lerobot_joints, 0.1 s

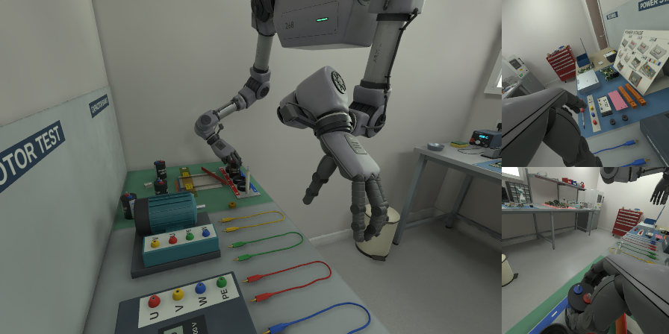R joints -23 28 91 63 -96 -90, 105 -347 80, -44 -3 -90, -8 100 1, 49, tips 16 13 124, 23 78 125, 5 77 125, -12 43 56, -28 40 50. L joints -12 -7 117 -42 -88 81, 356 349 275, 20 -1 -98, -9 -100 -1, 96, tips 15 12 123, 26 -105 124, 5 -106 125, -16 -106 122, -40 -102 103. Torso joints 752. Base. Camera 671 532 499, -56 -74 -39, -80 60 2
{"right_j1.pos": -22.8, "right_j2.pos": 27.6, "right_j3.pos": 91.0, "right_j4.pos": 63.0, "right_j5.pos": -95.8, "right_j6.pos": -90.3, "right_grip.pos": 51, "right_thumb_x.pos": 15.8, "right_thumb_y.pos": 13.3, "right_thumb_z.pos": 124.4, "right_index_x.pos": 23.3, "right_index_y.pos": 77.6, "right_index_z.pos": 125.2, "right_middle_x.pos": 5.0, "right_middle_y.pos": 76.7, "right_middle_z.pos": 125.3, "right_ring_x.pos": -11.8, "right_ring_y.pos": 42.6, "right_ring_z.pos": 55.8, "right_little_x.pos": -27.8, "right_little_y.pos": 40.4, "right_little_z.pos": 50.3, "left_j1.pos": -11.7, "left_j2.pos": -6.5, "left_j3.pos": 117.3, "left_j4.pos": -42.3, "left_j5.pos": -88.3, "left_j6.pos": 81.1, "left_grip.pos": 100, "left_thumb_x.pos": 15.0, "left_thumb_y.pos": 12.0, "left_thumb_z.pos": 123.1, "left_index_x.pos": 25.9, "left_index_y.pos": -105.4, "left_index_z.pos": 124.4, "left_middle_x.pos": 5.0, "left_middle_y.pos": -106.2, "left_middle_z.pos": 125.3, "left_ring_x.pos": -16.1, "left_ring_y.pos": -106.3, "left_ring_z.pos": 121.7, "left_little_x.pos": -39.7, "left_little_y.pos": -102.0, "left_little_z.pos": 103.2, "t1.pos": 752.0, "forward.pos": 0.0, "left.pos": 0.0, "turn_left.pos": 0.0}

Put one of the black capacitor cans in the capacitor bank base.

{"right_j1.pos": -22.9, "right_j2.pos": 27.5, "right_j3.pos": 90.9, "right_j4.pos": 63.0, "right_j5.pos": -95.8, "right_j6.pos": -90.3, "right_grip.pos": 64, "right_thumb_x.pos": 15.9, "right_thumb_y.pos": 7.6, "right_thumb_z.pos": 124.4, "right_index_x.pos": 24.3, "right_index_y.pos": 84.7, "right_index_z.pos": 125.2, "right_middle_x.pos": 5.0, "right_middle_y.pos": 84.3, "right_middle_z.pos": 125.2, "right_ring_x.pos": -11.7, "right_ring_y.pos": 41.1, "right_ring_z.pos": 60.3, "right_little_x.pos": -27.3, "right_little_y.pos": 38.9, "right_little_z.pos": 54.3, "left_j1.pos": -11.7, "left_j2.pos": -6.6, "left_j3.pos": 117.3, "left_j4.pos": -42.3, "left_j5.pos": -88.3, "left_j6.pos": 81.1, "left_grip.pos": 100, "left_thumb_x.pos": 15.0, "left_thumb_y.pos": 11.9, "left_thumb_z.pos": 123.1, "left_index_x.pos": 25.9, "left_index_y.pos": -105.4, "left_index_z.pos": 124.4, "left_middle_x.pos": 5.0, "left_middle_y.pos": -106.2, "left_middle_z.pos": 125.3, "left_ring_x.pos": -16.1, "left_ring_y.pos": -106.3, "left_ring_z.pos": 121.7, "left_little_x.pos": -39.7, "left_little_y.pos": -102.0, "left_little_z.pos": 103.2, "t1.pos": 752.0, "forward.pos": 0.0, "left.pos": -0.3, "turn_left.pos": 0.0}
